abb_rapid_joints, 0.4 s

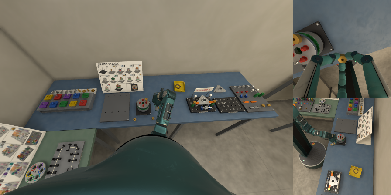R joints 10 20 93 34 -90 127, 527 -21 119, 1 0 -100, -65 -76 -1, 19, tips 0 -16 152, 16 9 152, -16 9 152. Torso joints 812. Base. Head 8 54. Camera 102 10 837, 58 8 -81, 14 -99 0
MoveAbsJ [10.5,20.2,93.0,33.8,-89.8,126.9], vmax, fine, tool0;
g_MoveTo 18.6;
Set_thumb [0.0,-16.4,151.8];
Set_index [15.6,9.0,151.7];
Set_middle [-15.9,9.2,151.9];
Set_torso [811.8];
Set_base [0.0,0.0,0.0];
Set_head [8.0,54.5];

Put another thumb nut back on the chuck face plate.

MoveAbsJ [1.7,23.4,93.5,32.2,-91.8,132.0], vmax, fine, tool0;
g_MoveTo 3.6;
Set_thumb [0.0,-4.3,145.6];
Set_index [0.4,0.5,142.7];
Set_middle [-0.6,0.6,142.8];
Set_head [7.9,54.5];
